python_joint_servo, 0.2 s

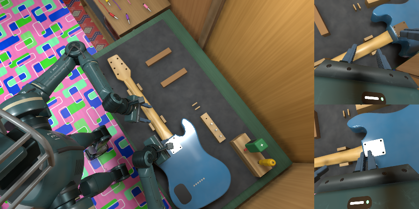R joints 64 43 -62 126 -133 94 65, 472 -140 114, 57 7 -82, 10 -100 -1, 8. L joints 75 33 -76 122 -129 77 54, 461 14 123, 53 -36 -77, -55 -84 1, 56. Torso joints 364. Base. Camera 400 -182 1128, 11 21 -97, 88 -48 0
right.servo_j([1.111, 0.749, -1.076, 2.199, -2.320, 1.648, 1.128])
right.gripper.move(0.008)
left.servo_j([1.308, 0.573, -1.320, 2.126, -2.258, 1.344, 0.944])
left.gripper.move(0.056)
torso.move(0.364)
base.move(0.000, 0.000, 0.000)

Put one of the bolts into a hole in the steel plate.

right.servo_j([1.095, 0.752, -1.088, 2.198, -2.340, 1.633, 1.129])
right.gripper.move(0.006)
